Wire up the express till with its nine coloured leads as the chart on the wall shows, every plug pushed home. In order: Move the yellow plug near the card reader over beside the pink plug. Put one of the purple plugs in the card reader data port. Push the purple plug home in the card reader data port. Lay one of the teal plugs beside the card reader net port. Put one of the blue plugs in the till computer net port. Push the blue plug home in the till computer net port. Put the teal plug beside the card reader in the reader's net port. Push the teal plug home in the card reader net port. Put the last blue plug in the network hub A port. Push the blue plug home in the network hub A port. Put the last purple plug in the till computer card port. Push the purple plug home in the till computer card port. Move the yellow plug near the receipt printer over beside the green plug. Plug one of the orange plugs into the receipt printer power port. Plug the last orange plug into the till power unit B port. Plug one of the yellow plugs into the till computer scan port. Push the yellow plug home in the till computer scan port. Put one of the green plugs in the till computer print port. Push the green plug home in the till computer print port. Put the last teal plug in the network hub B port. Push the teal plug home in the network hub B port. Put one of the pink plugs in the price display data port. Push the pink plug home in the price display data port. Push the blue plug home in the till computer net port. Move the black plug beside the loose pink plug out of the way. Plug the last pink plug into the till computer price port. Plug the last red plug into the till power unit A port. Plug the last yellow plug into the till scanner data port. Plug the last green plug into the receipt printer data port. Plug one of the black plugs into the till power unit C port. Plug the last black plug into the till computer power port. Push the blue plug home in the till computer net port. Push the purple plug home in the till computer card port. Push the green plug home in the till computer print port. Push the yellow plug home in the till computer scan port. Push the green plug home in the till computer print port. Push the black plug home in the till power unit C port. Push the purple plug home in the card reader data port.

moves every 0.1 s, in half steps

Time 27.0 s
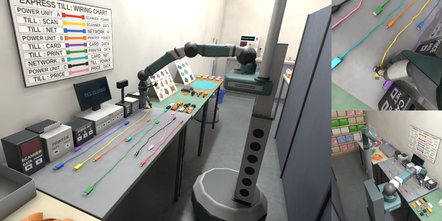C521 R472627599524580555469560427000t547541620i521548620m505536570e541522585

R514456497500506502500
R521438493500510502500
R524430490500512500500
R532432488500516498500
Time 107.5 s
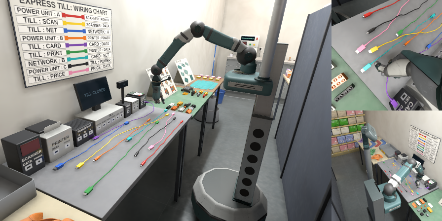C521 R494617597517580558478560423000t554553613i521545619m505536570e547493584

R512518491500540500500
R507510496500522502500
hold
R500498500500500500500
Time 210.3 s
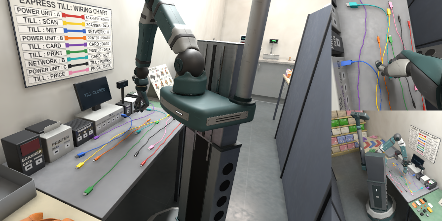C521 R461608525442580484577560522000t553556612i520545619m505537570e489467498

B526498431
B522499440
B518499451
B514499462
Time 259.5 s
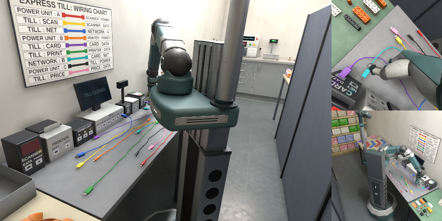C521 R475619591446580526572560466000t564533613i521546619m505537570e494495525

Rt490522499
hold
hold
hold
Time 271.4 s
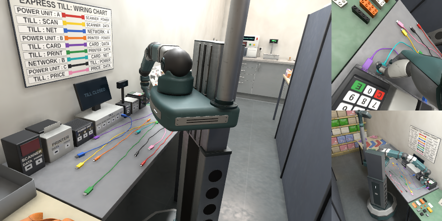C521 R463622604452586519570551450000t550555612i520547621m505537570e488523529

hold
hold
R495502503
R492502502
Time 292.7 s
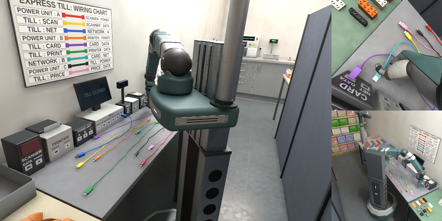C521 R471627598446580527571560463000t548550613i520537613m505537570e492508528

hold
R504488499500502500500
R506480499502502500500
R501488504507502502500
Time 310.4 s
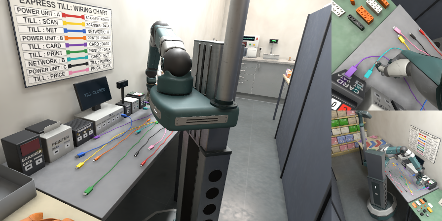C521 R473620594446580527572560465000t553555612i521545620m505537570e494498525

R473532523498496500500
R468540527
R471540524500498500500
R481536515
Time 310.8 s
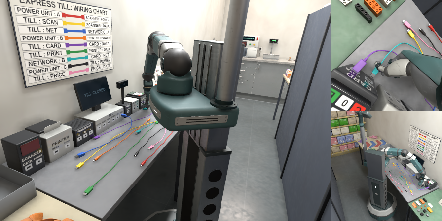C521 R467628600445580524573560466000t553555612i521545620m505537570e490510528

R490532509
R498524507
R501518504
Rt499499500i499500500
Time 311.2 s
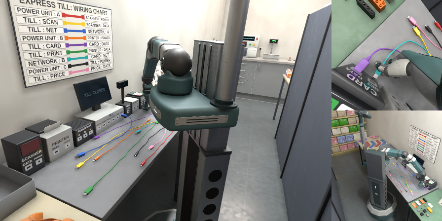C521 R466633601445580525573560466000t554555612i521545620m505537570e490516529

R502504500t499498499
Rt500494500i499501500
Rt501493500i499502499
Rt490494503i500501500
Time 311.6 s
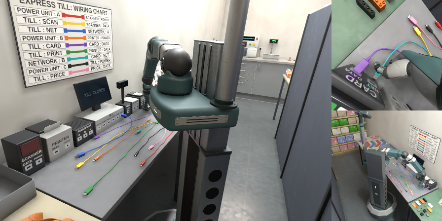C521 R466633601445580525573560467000t553549612i519545619m505537570e490517529

Rt480503504
Rt481506504i502500501
R500500500t478517498i502498501
Rt480525491i502496499
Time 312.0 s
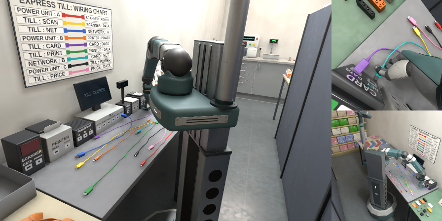C521 R466633601445580525573560467000t546548616i521548621m505537570e490516529

Rt480527489i500493498
Rt482526488i499489495
Rt483525488i497486492
Rt485525488i496482488
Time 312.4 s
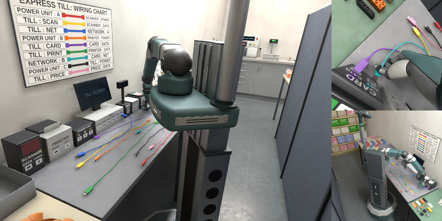C521 R466632601445580525573560467000t549548616i524548621m505537570e490516529

hold
hold
hold
Rt494522488i499499500
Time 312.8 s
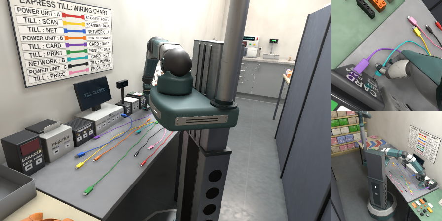C521 R466633601445580525573560467000t549552614i521546619m505537570e490516529

R502500500t495522488i499498500
R506492499t496521488i499497500
R509484496t497514491i500495499
R508474498t499507495i500495499
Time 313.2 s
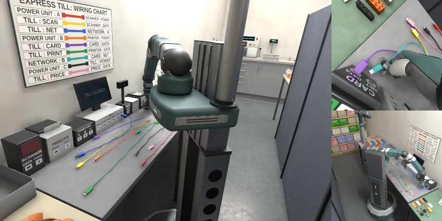C521 R467630601445580525573560467000t546573602i520543620m505537570e490514529

R504472499t500502498i500499499
R500482498t498500500i500502500
R500492500t496500501
hold
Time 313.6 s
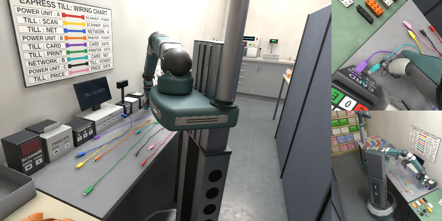C521 R468627601445580525573560466000t544574601i520544619m505537570e491511528

R500500500t498500501
R500498500
R506488499
R512480497
R510484498
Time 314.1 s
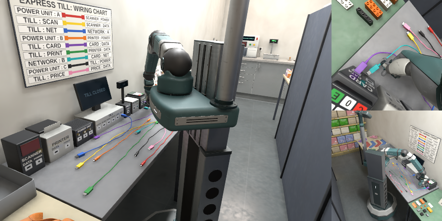C521 R469625600445580525573560466000t543574602i520545619m505537570e491508528

hold
R500500500
hold
Rt496502496
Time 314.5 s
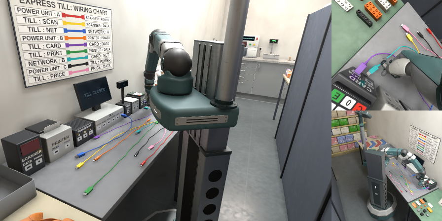C521 R469624600445580525573560466000t543574602i520545619m505537570e492508528

Rt510482509
Rt511480511
Rt511482510
hold
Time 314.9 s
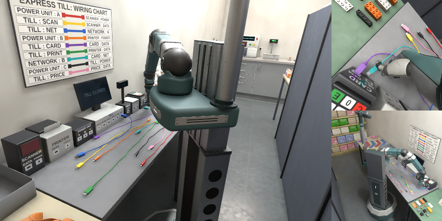C521 R469624600445580525573560466000t552557611i520545619m505537570e492508528

hold
hold
hold
hold
hold
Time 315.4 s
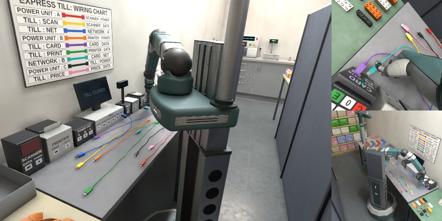C521 R469624600445580525573560466000t553555612i520545619m505537570e492508528

R500516500
R500530502502500500500
R500534502
R502528500
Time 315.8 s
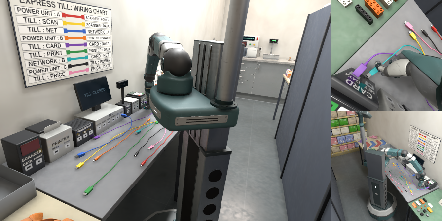C521 R469630601445580525573560467000t553555612i520545619m505537570e492512529

R501522498
R499518496
R497512486500502500500
R495504479
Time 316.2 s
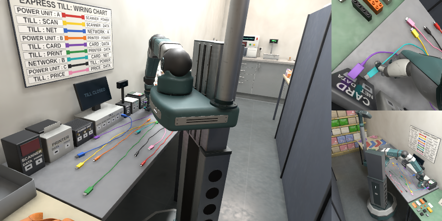C521 R469633599445580526572560466000t554555612i520545619m505537570e491514529

R494498477500500500500t499500500
R496494483t499501498
R498482490t498501498
R501468496t500500501
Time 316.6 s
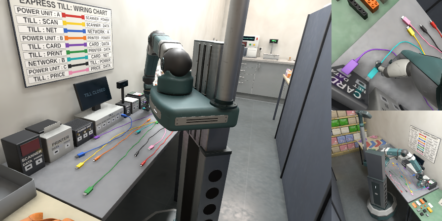C521 R468631596445580526572560467000t552556610i520545619m505537570e490509528

R506458492500504500500
R511454487500510500500
R515456486500512500500
R515462484498512500500
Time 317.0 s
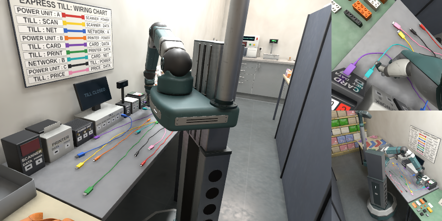C521 R470622593447579529570561463000t553555612i520545619m505537570e492500526

R510478489498508500500
hold
hold
R498500500500500500500
R498500500
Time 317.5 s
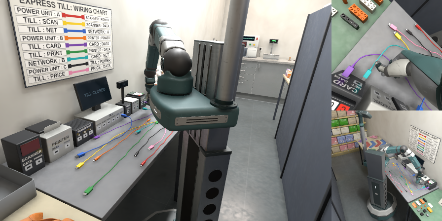C521 R472619592448580531569560460000t553555612i520545619m505537570e492497525

R490510511
R479524522
R472534530500498500500
R470536530
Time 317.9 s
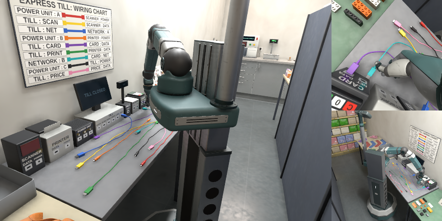C521 R468624596448580530569560460000t553555612i520545619m505537570e490504526

R477536524
R484534516
R490530509
R497524503
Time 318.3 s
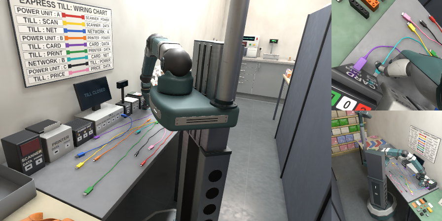C521 R464631600448580530569560460000t553555612i520545619m505537570e488514528

hold
hold
Rt499500498i501501500
Rt500495499i501502500
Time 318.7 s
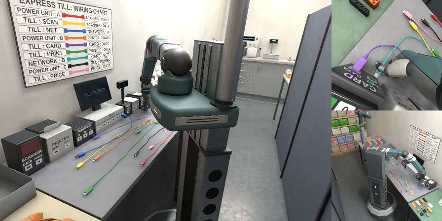C521 R464632600448580530569560461000t553555612i520545619m505537570e488515528

R500502500t500494502
R502502501t501494502i501502501
R503502503t500498500i500501501
Rt500501500i499500501
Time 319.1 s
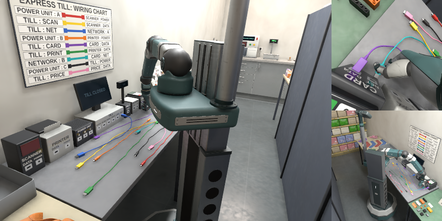C521 R464633601448580530569560461000t554549613i521547620m505537570e488516528

R500500500500498500500t499505498i499498500
R500500500t499507497i499497499
Rt499506498i500498499
Rt490505501
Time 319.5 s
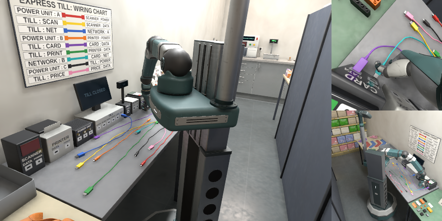C521 R464633601447580530570560461000t553555610i520544620m505537570e489516529

Rt490504501i501501499
Rt491501502
Rt493500502i501501500
Rt495498502
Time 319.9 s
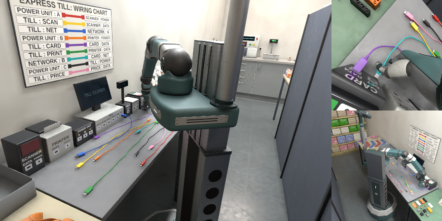C521 R464633601447580530570560461000t550555611i521546619m505537570e489516529

Rt495496503i500500501
Rt496494503i499499500
hold
hold
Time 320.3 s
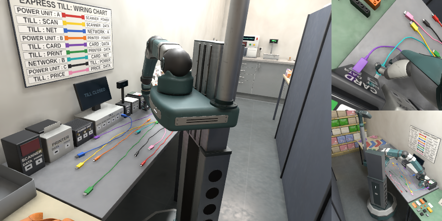C521 R465633601447580530569560461000t550551613i520545619m505537570e489516529

Rt493508499
Rt493511497i501501500
hold
Ri501500500
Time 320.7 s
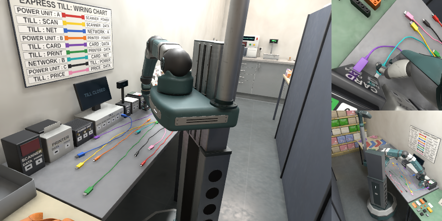C521 R464633601447580530570561461000t549554612i520546620m505537570e488516528

hold
Ri500497500
R502500500
R505492497
R507482496
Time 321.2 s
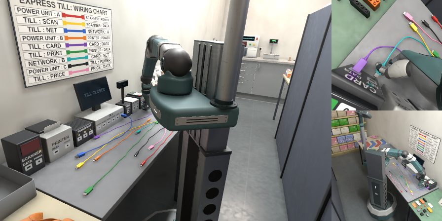C521 R465632600447580530570560461000t549554612i521547621m505537570e489515528

R507472496
R504470499
R500482500
hold
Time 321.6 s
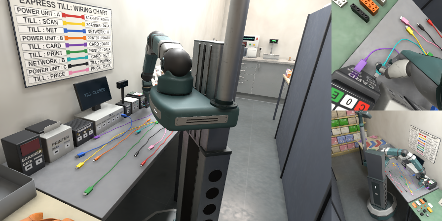C521 R466627600447580530570561461000t549554612i521547621m505537570e489510528

hold
hold
R504486501498500499500
R509476502493500498500
R507480511489500497500
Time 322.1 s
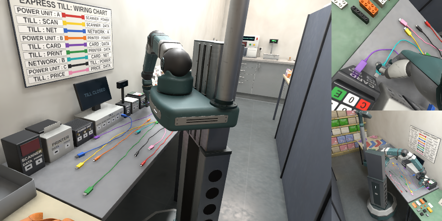C521 R466625600448580529570560460000t550554612i521547621m505537570e490509528

R502490516487500497500
R499496511491500498500
R499498504496500499500
hold
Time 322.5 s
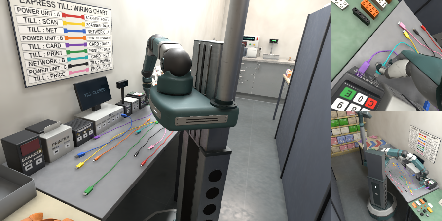C521 R467623602449583522571555456000t550554612i521547621m505537570e490514529

hold
R498500500507498502500
R496502501509496504500
R494502500509496502500
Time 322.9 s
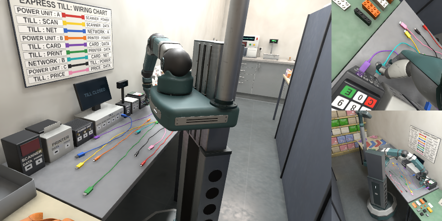C521 R466623603448582524571557458000t550554612i521547621m505537570e490512528

R494502501507498502500
R493500504
R493498504
R494500501
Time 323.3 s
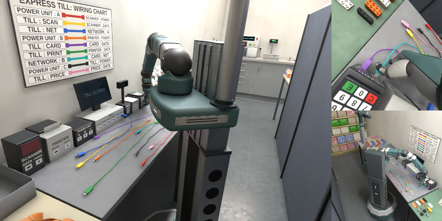C521 R465624603447581527571559461000t550554612i521547621m505537570e489512528

R496500501
R496500501
R496502499
R496502499
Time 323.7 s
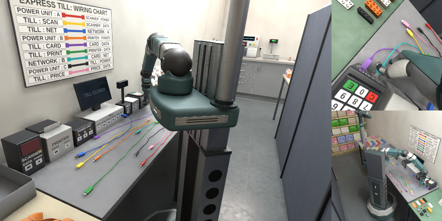C521 R464624603447581527571559461000t550555612i521547621m505537570e489512528

R496502501
R497502503
R497502503
R495502503
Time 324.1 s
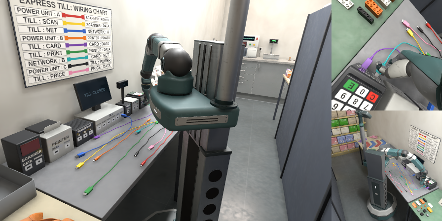C521 R464624603447581527571559461000t550555611i521547621m505537570e489513528

hold
hold
R494502501
hold
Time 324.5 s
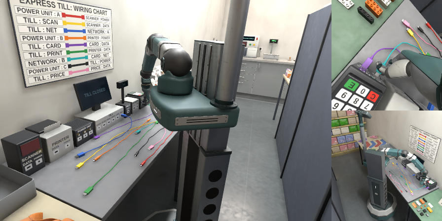C521 R464624604447581527571559461000t550556611i521547621m505537570e489513528

hold
hold
hold
hold
hold
Rt490505500
hold
hold
Rt491504500
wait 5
R494502501
hold
R494502501
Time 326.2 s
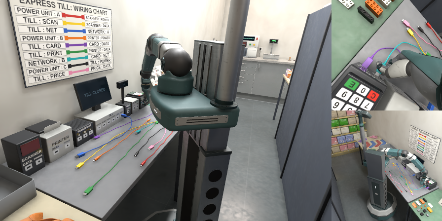C521 R464624604447581527571559461000t549556611i521547621m505537570e489513528

R492500502
R493500504
R495502505
R495504505
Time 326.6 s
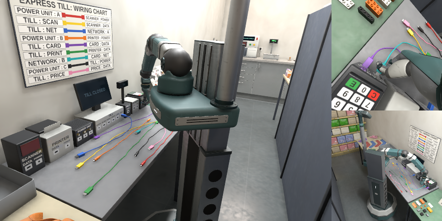C521 R463624604447581527571559461000t549557611i521547621m505537570e489513528

R493504504
R492504502
hold
R492502502
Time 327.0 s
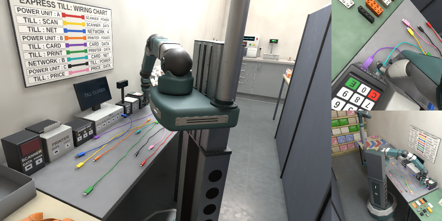C521 R463624604447581527571559461000t549557610i521547621m505537570e488514528

hold
hold
R493502504
hold
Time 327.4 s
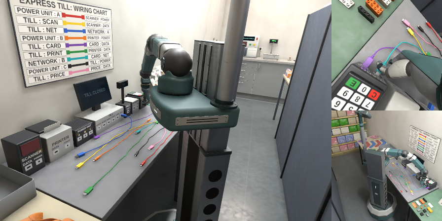C521 R463624604447581527571559461000t549557610i521547621m505537570e488514528

R493500504
R491500504
hold
R493502506
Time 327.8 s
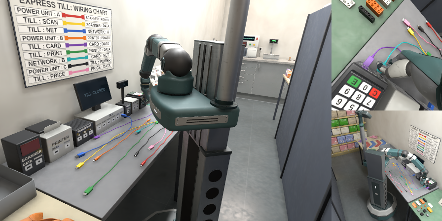C521 R463624604447581527571559461000t549557610i521548622m505537570e488514528

R495504505
hold
hold
R492502502
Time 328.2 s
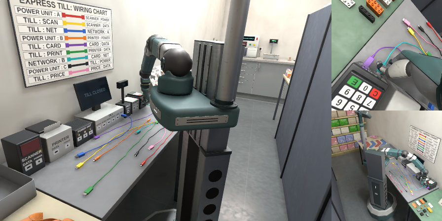C521 R463624604447581527571559461000t549557610i521548621m505537570e488514528

hold
hold
R495500503
hold
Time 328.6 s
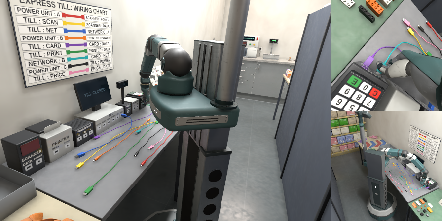C521 R462624604447581527571559461000t549558610i521548621m505537570e488514528

R495502503
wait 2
R499500502
R500500500
R500500500
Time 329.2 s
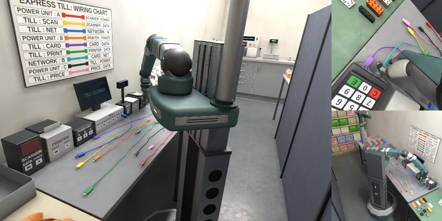C521 R463624604447581527571559461000t549557610i521547621m505537570e488514528

hold
hold
Rt502504497
hold
Rt502504497
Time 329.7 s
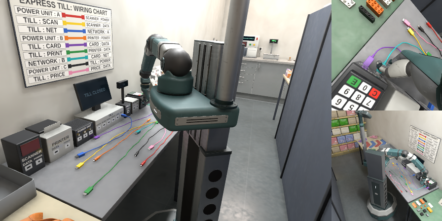C521 R463624604447581527571559461000t552557609i521546621m505537570e488514528

Rt502503498i500498499
Rt503502498
Rt504501498i500500499
Rt504502497i500499499
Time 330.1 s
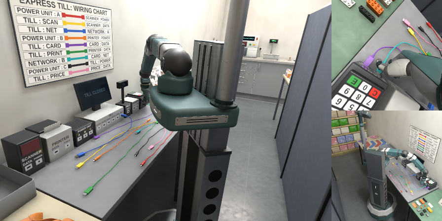C521 R463624604447581527571559461000t555560607i521545620m505537570e488514528

Rt504502496
Rt504502496
Rt504502497i500499499
hold
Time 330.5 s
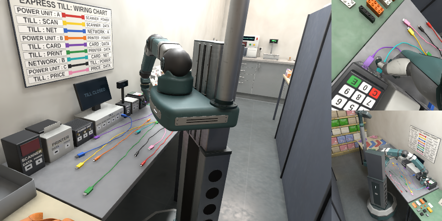C521 R463624604447581527571559461000t560562602i521545620m505537570e488514528

Rt501500500
hold
R503500495i500499499
R508500490
